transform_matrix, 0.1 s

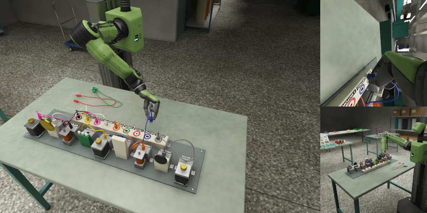R 493 -394 104, 34 -61 -72, 84 54 -6, 4, tips 15 34 125, 16 59 126, 7 45 62, -10 43 56. Base. Camera 918 -966 796, -41 63 -66, 84 54 -1
matrix: -0.424 0.841 0.337 0.493 0.581 0.538 -0.610 -0.394 -0.694 -0.063 -0.717 0.104; gripper: 0.004; thumb: 0.015 0.034 0.125; index: 0.016 0.059 0.126; middle: 0.007 0.045 0.062; ring: -0.010 0.043 0.056
base: 0.000 0.000 0.000

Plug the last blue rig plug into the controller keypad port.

matrix: -0.425 0.841 0.337 0.494 0.581 0.538 -0.610 -0.394 -0.694 -0.063 -0.717 0.104; gripper: 0.000; thumb: 0.016 0.046 0.121; index: 0.018 0.047 0.122; ring: -0.010 0.042 0.056
base: 0.025 -0.001 -0.048
